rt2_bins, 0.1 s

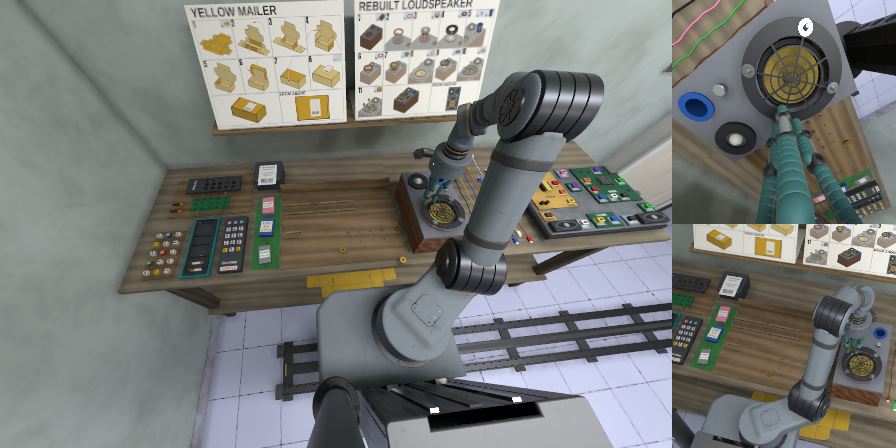R 466 -213 991, -1 0 -100, -99 -16 1, 22. Base. Camera 8 161 1612, 52 -5 -85, -10 -100 0

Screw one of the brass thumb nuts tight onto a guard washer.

0 128 128 128 128 128 86 229 128 128 128
